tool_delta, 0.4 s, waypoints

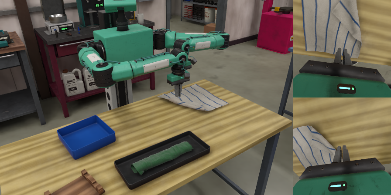R 140 624 1170, 0 100 0, -87 0 -49, 6. L 176 624 1335, 1 100 -1, -87 0 -50, 7. Base. Camera 736, -2 48 88, 100 4 0

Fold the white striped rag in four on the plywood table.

R500500500500500500502 L500500500500500500501 B494610490
